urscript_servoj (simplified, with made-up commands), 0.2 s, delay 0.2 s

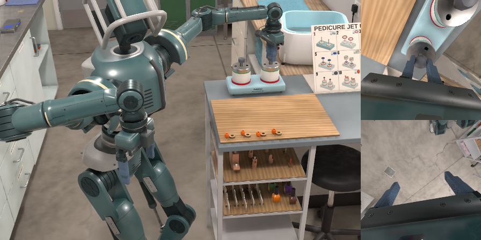R joints 14 111 10 120 -59 100 -148, 299 -376 291, 0 0 -100, 0 100 0, 110. L joints 47 95 -44 68 92 -94 25, 312 684 152, 0 0 -100, -77 64 0, 28. Torso joints 425. Base. Camera 873 -1181 1040, -41 74 -53, 89 46 -4
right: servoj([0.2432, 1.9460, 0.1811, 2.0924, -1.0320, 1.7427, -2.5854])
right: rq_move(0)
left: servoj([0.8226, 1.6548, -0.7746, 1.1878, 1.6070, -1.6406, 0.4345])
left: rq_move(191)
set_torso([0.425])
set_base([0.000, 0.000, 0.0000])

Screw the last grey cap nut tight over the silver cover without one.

right: servoj([0.2410, 1.9485, 0.1839, 2.0924, -1.0299, 1.7418, -2.5846])
left: servoj([0.8078, 1.6654, -0.7827, 1.1931, 1.6275, -1.6157, -0.2955])
left: rq_move(210)
set_base([0.000, 0.000, 0.0001])
